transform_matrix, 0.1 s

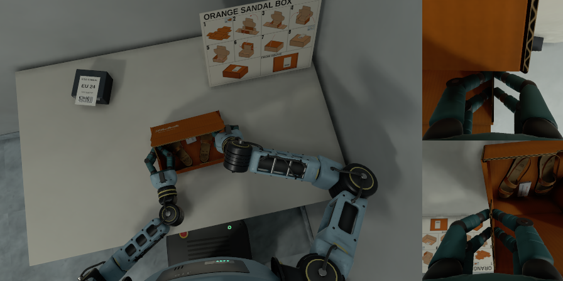R 482 -111 173, 51 5 -86, -8 100 2, 0, tips 18 -8 130, 19 4 130, -19 7 131, -19 -5 130. L 459 114 136, 98 14 -16, -14 99 -1, 0, tips 19 7 128, 19 -5 125, -19 -5 130, -19 7 128. Base. Camera 251 -38 1118, 22 -3 -98, -13 -99 0
right matrix: -0.859 -0.077 0.507 0.482 -0.059 0.997 0.052 -0.111 -0.509 0.015 -0.860 0.173; gripper: 0.000; thumb: 0.018 -0.008 0.130; index: 0.019 0.004 0.130; middle: -0.019 0.007 0.131; ring: -0.019 -0.005 0.130
left matrix: -0.153 -0.139 0.978 0.459 -0.034 0.990 0.135 0.114 -0.988 -0.013 -0.157 0.136; gripper: 0.000; thumb: 0.019 0.007 0.128; index: 0.019 -0.005 0.125; middle: -0.019 -0.005 0.130; ring: -0.019 0.007 0.128
base: 0.000 0.000 0.000

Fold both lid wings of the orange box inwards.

right matrix: -0.833 -0.114 0.541 0.479 -0.100 0.993 0.056 -0.113 -0.544 -0.007 -0.839 0.169; gripper: 0.001; thumb: 0.018 0.021 0.110; index: 0.019 -0.035 0.095; middle: -0.019 -0.035 0.092; ring: -0.019 0.035 0.094
left matrix: -0.121 -0.094 0.988 0.458 -0.002 0.996 0.095 0.118 -0.993 0.010 -0.120 0.130; thumb: 0.019 -0.016 0.114; index: 0.019 0.022 0.105; middle: -0.019 0.035 0.092; ring: -0.019 -0.029 0.098
